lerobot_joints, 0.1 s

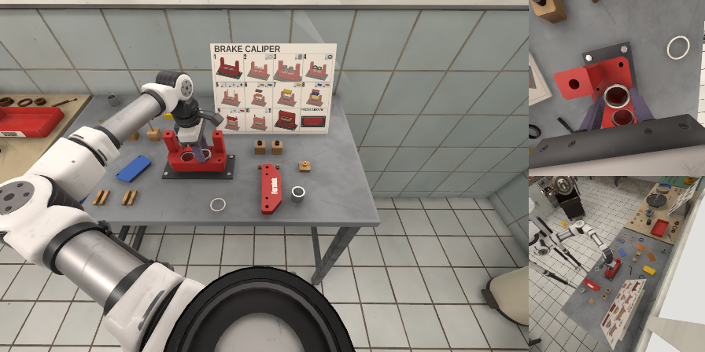R joints -65 92 91 92 84 87 66, 759 161 81, 0 -9 -100, -100 5 0, 44. Torso joints 669. Base. Head -3 52. Camera 245 -4 604, 62 -3 -79, -5 -100 0
{"j1.pos": -65.2, "j2.pos": 91.7, "j3.pos": 91.1, "j4.pos": 92.3, "j5.pos": 83.9, "j6.pos": 86.8, "j7.pos": 66.2, "grip.pos": 40, "t1.pos": 669.3, "forward.pos": 0.0, "left.pos": 0.0, "turn_left.pos": 0.0, "pan.pos": -2.9, "tilt.pos": 51.9}

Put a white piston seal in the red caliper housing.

{"j1.pos": -65.4, "j2.pos": 91.0, "j3.pos": 91.1, "j4.pos": 92.0, "j5.pos": 83.5, "j6.pos": 86.5, "j7.pos": 67.1, "grip.pos": 35, "t1.pos": 669.3, "forward.pos": 0.0, "left.pos": 0.0, "turn_left.pos": 0.0, "pan.pos": -2.9, "tilt.pos": 51.9}
